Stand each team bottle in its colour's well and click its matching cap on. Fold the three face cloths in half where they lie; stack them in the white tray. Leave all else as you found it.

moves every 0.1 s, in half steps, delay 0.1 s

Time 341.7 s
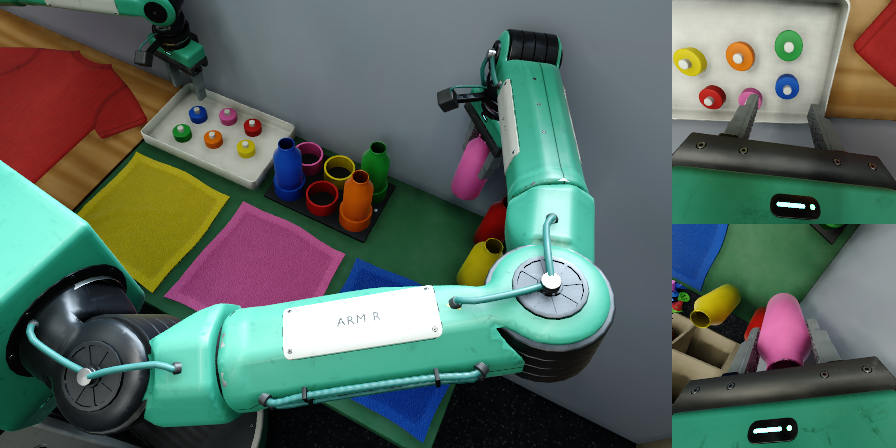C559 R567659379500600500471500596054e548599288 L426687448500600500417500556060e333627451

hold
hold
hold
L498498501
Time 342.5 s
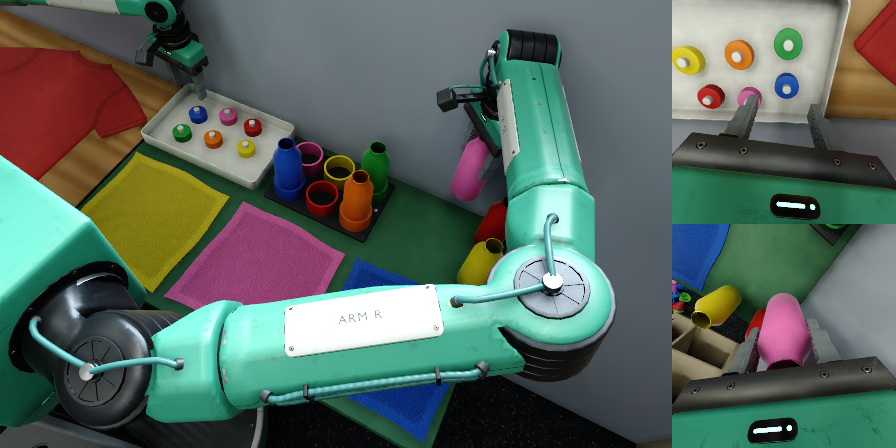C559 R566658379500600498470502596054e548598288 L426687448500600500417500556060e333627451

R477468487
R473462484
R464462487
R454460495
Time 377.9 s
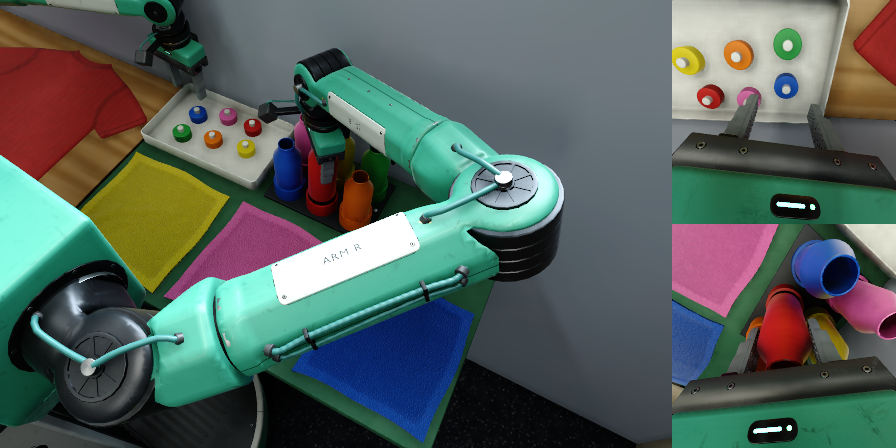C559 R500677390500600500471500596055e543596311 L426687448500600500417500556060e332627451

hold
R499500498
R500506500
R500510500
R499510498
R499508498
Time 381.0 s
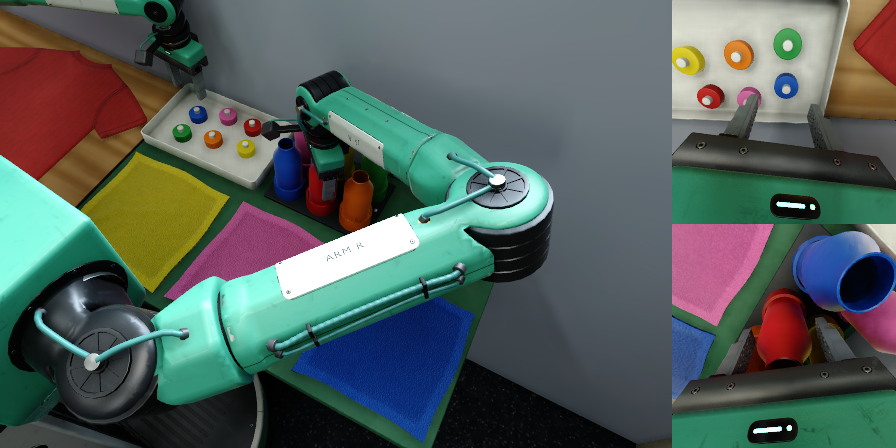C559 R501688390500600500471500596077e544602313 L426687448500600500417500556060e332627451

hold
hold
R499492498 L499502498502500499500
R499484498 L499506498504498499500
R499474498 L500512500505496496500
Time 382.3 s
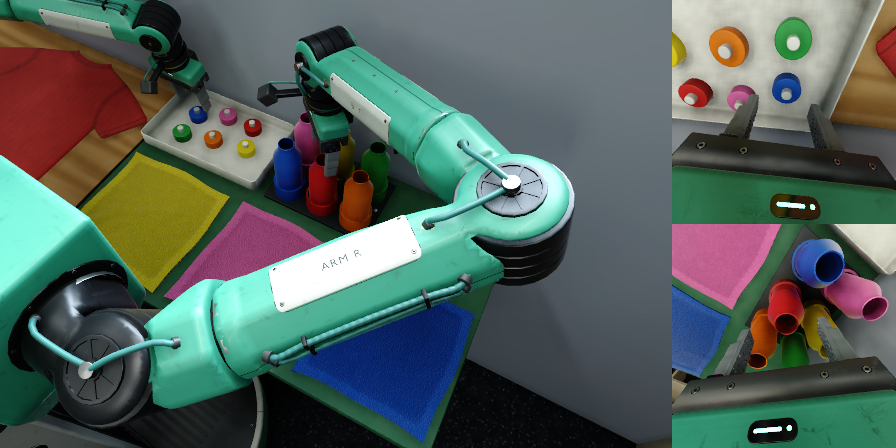C559 R503662386500600500470500595077e544591303 L426699450509598517412500548060e329633450

R545484434500486500500 L500524500504498499500
R548496431500482500500 L499522498502498499500
R548500431500478500500e512520418 L499518498
R548500429500478500500e508520417 L499514498
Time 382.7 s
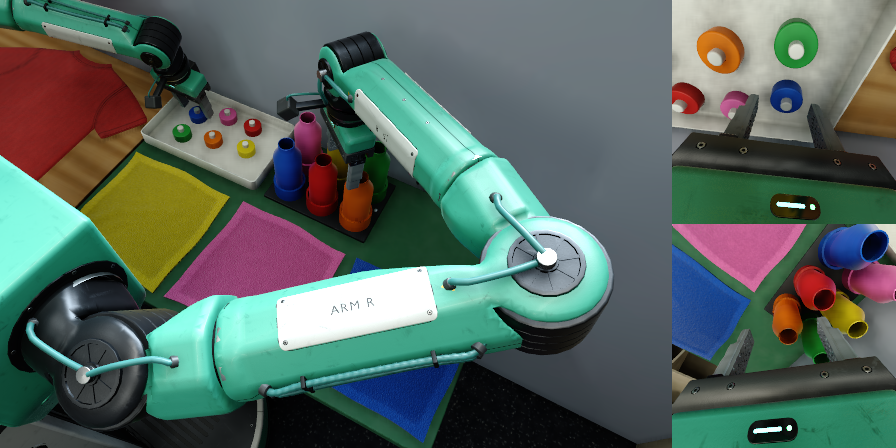C559 R514660371500600501458499591077e548595285 L426705450509598519411500546060e329636449

R548498429499478498500e506526418 L499508498
R548498431499478498500e502530419
R548498431500478500500e498534418
R548498431500478500500e492532422
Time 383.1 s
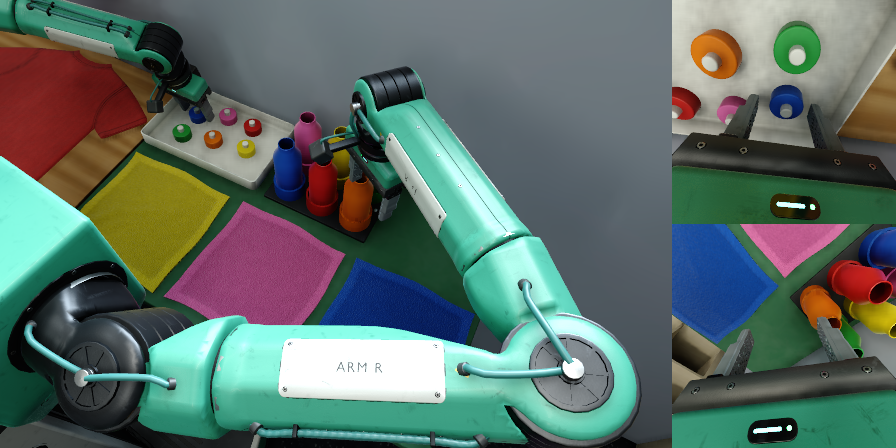C559 R523660358500600501445499583077e548602265 L426706450509598519411500547060e329636449

R548498429499476498500
R546498429499478498500
R548498431500478500500
R546498436500480500500
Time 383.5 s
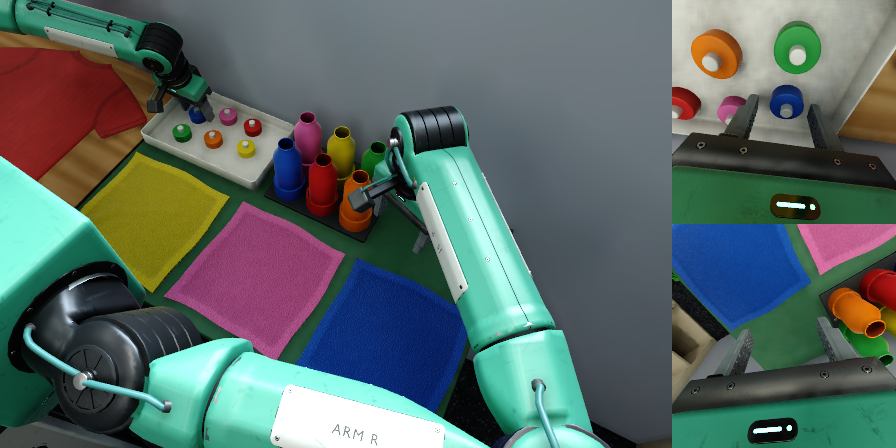C559 R534660342500600501431499572077e544611247 L426706450509598519411500547060e329636449

R541498442499482498500
R535498448499482498500
R529498454499484498500 L497500499
R525498462499488498500
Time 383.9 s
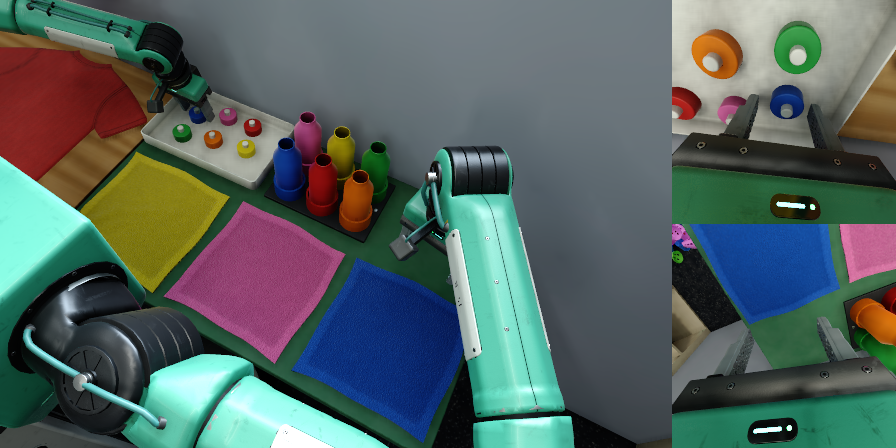C559 R543660329499600501421499561077e540618235 L426706450509598519411500547060e329636449

R519498470500492500500
R514498478500494500500
R507498485499496498500
hold
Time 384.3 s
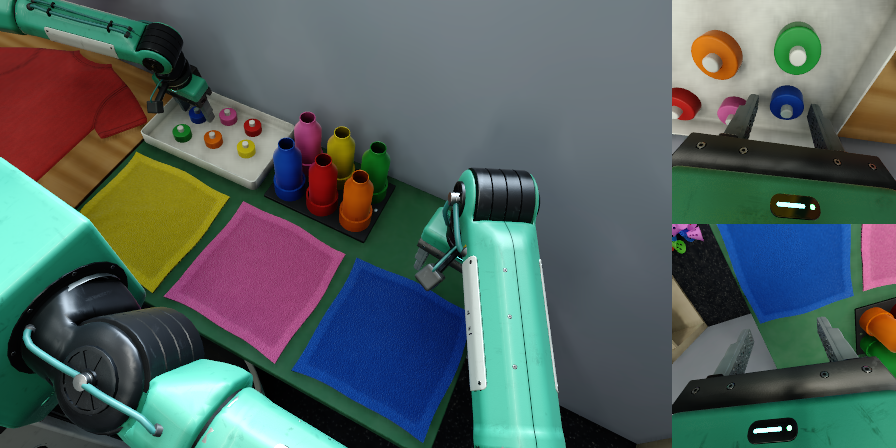C559 R548660323500600501417499556077e537621231 L426706450509598519411500547060e330636449

R499498496500498500500
hold
hold
hold
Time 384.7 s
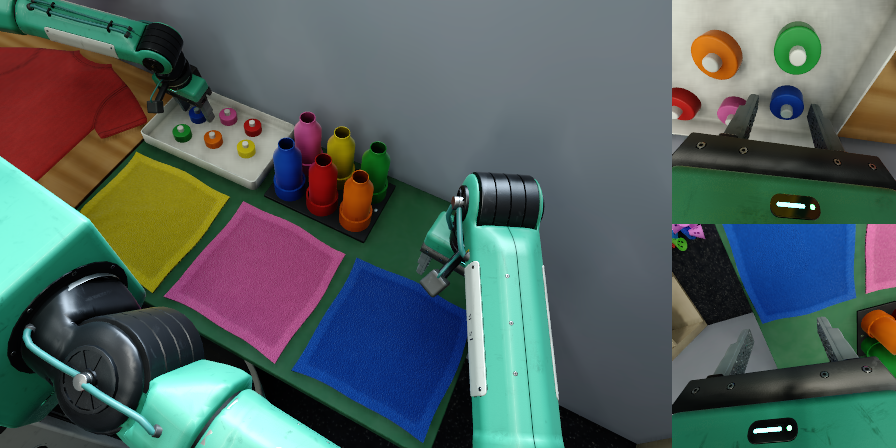C559 R548660322499600500417499555077e537621231 L426706450509598519411500547060e330636449

hold
R496496501 L498498501
L496498501
R496498501
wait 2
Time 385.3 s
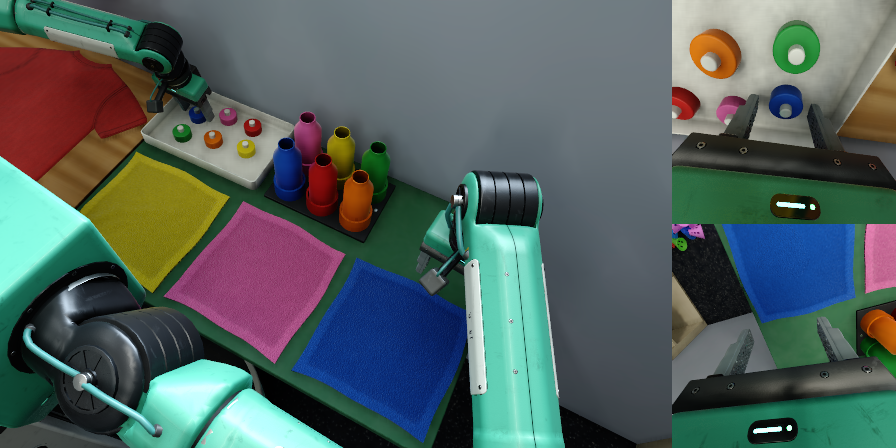C559 R548660323500600500417499555077e537621231 L426706450509598519411500547060e329636449

hold
L498502501
L496506501
L496508501
L496508499
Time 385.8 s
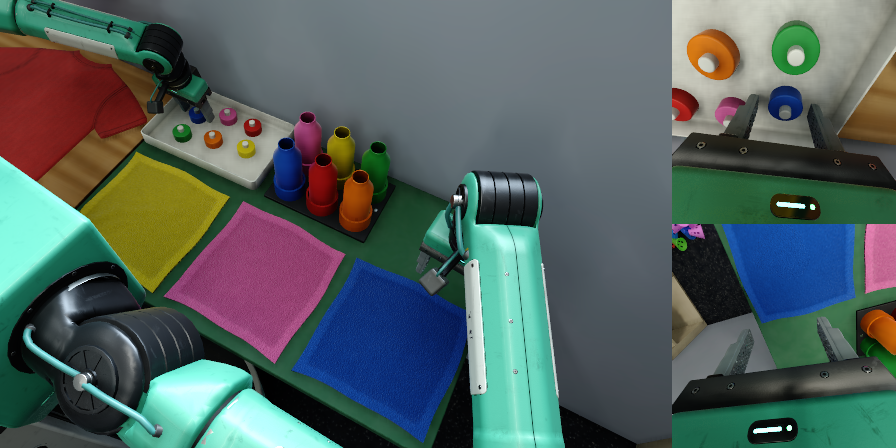C559 R548660323499600500417499555077e537621231 L426708450509598518411500547060e329637449

L497506499
L498504501
L498504501
L497506499
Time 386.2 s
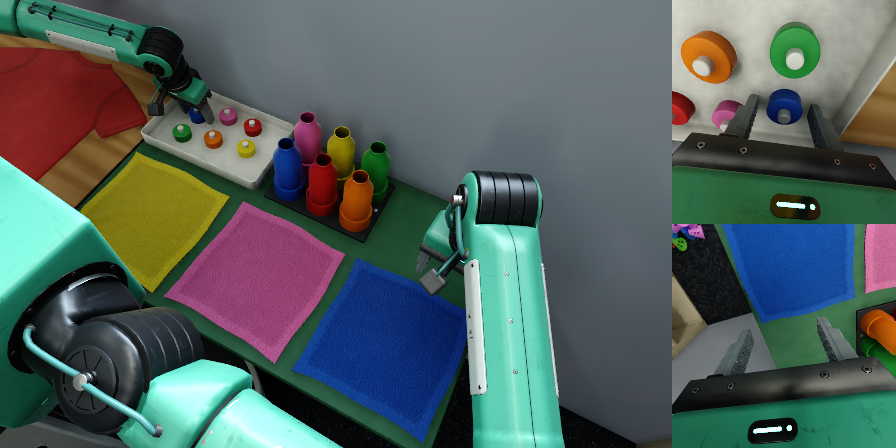C559 R548660323499600500417499555077e537621231 L426709450509598519411500547060e329637449

L497506499e503498501
L497506499e503498501
L497498499e502504499
hold
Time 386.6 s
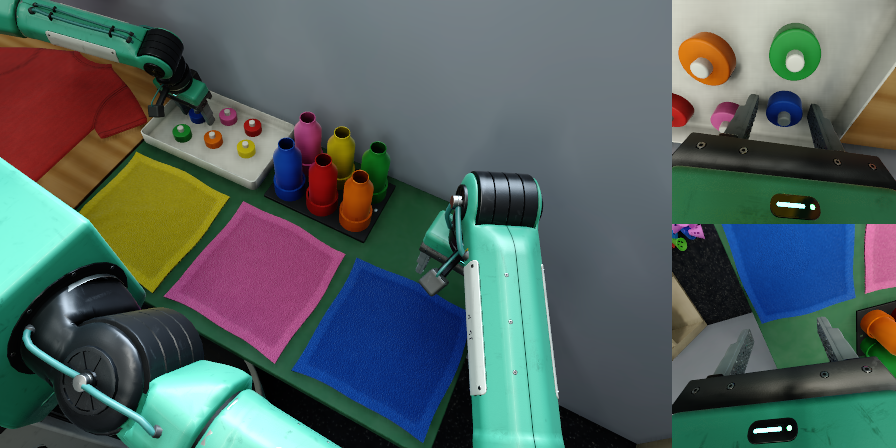C559 R548660323499600501417499555077e537621231 L425709450509598519411500547060e329637449

hold
hold
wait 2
L498498501500500500460
L498498501500500500460
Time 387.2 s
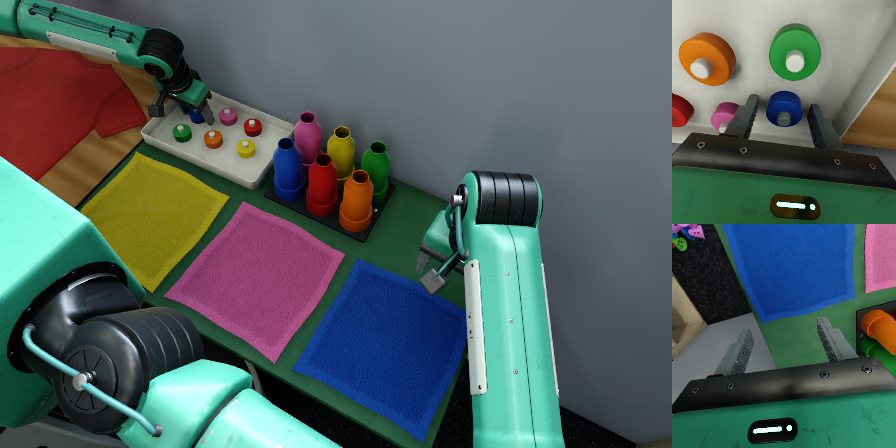C559 R548660323499600500417499555077e537621231 L425709450509598519411500547048e329638449

L497498499500500500460
L497500499500500500490
L497500499500500500490
L497500499500500500490
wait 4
L497492499
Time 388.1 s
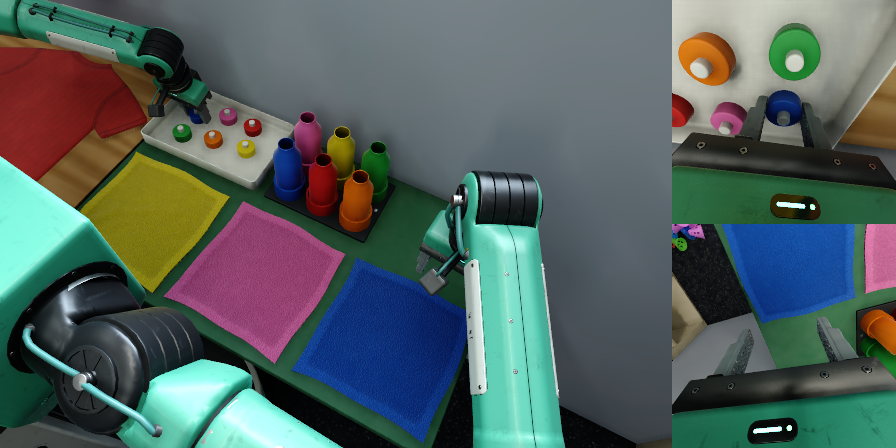C559 R548660323499600500417499555077e537621231 L425709450509598519411500547040e329638449

L497482499
L497470499
L497460499
L501450496
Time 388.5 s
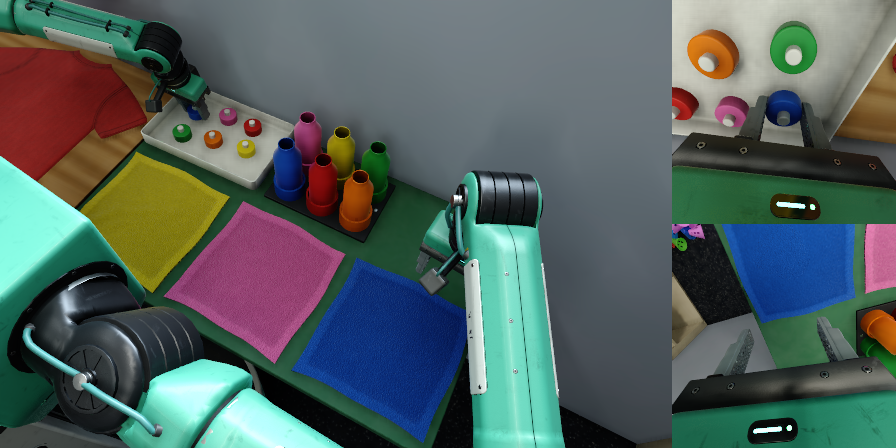C559 R548660323499600500417499555077e537621231 L425702450509598518411500547040e329635449

L503442490
L513434483
L528430476e530472509
L542432467e550468510
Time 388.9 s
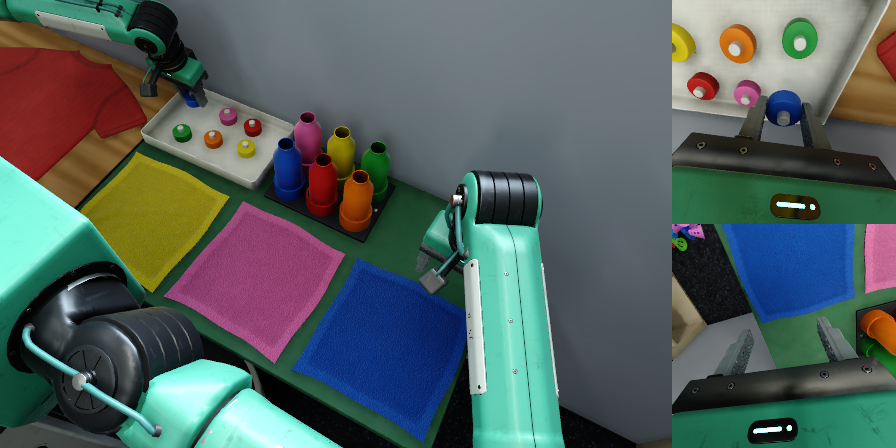C559 R548660323500600500417499555077e537621231 L430688446509598518411500546040e332630450

L548440462e560474509
L553442459e566476507
L553442459499500498500e569472504
L553442459
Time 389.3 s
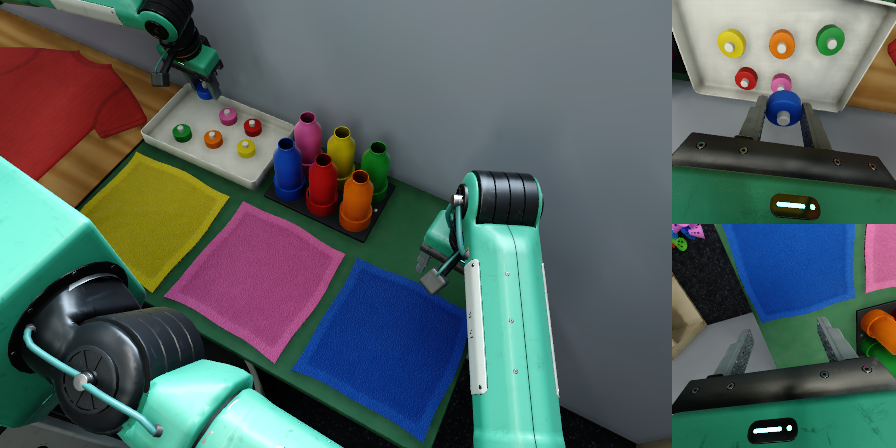C559 R548661323500600500417499555077e537621231 L443675437509598518411500546040e346623452

L553442459
L553444459
L555446456
L555454452
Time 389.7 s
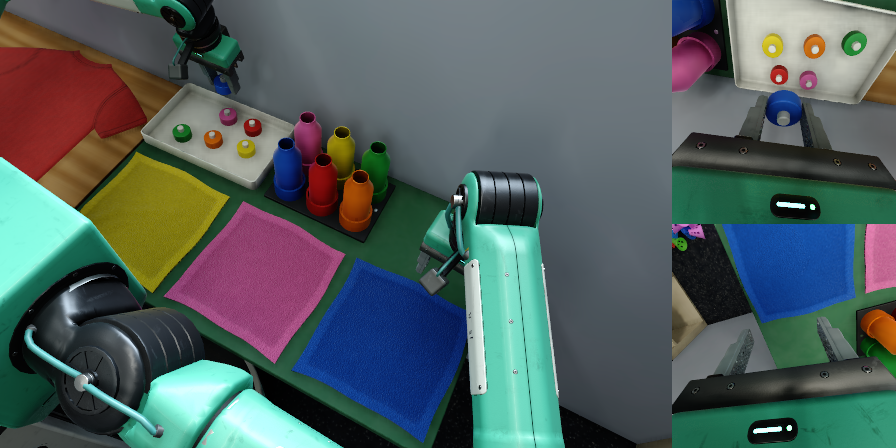C559 R548660323500600500417499555077e537621231 L454664428509598518411500546040e361618451

L560462446
L558474442e581478479
L559482438
L557490438
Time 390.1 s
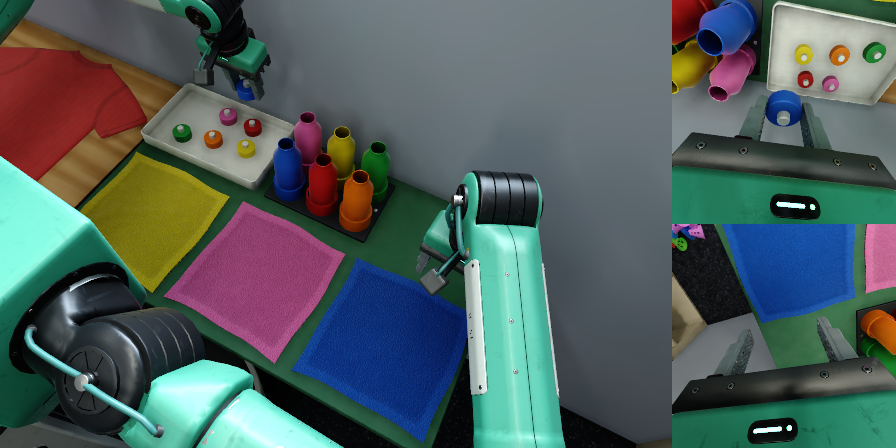C559 R548660323500600500417499555077e538621231 L468658415509598518411500546040e379613446

L551496440
L545498447
L539498453
L533500461
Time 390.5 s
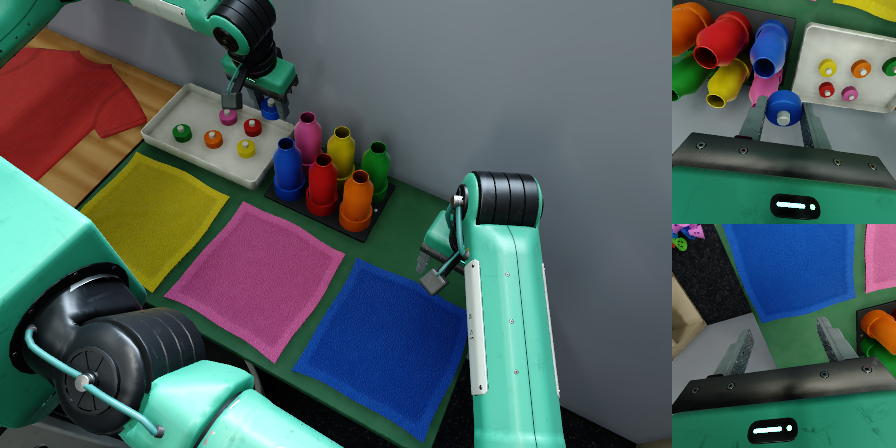C559 R548660323499600500417499555077e538621231 L480658402509598518411500546040e393612440

L524502471
L513506483
L505510490
Le502498499
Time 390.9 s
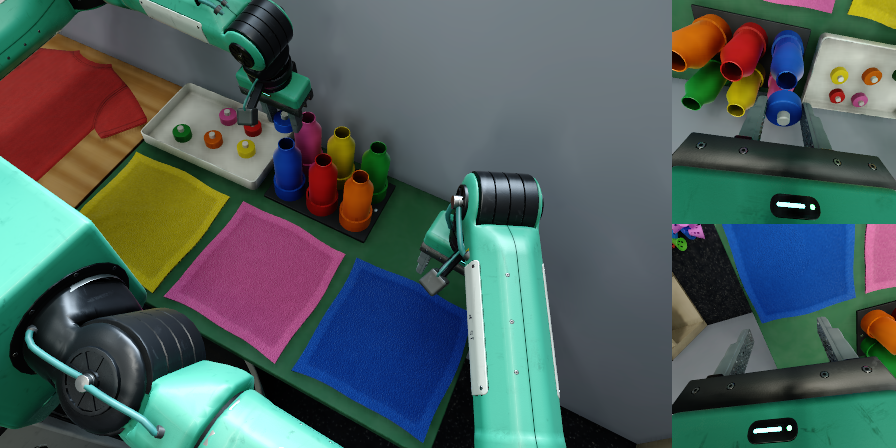C559 R548660323499600500417499555077e538621231 L483659399510598518411500546040e399613438

L497502499
hold
hold
L496508501
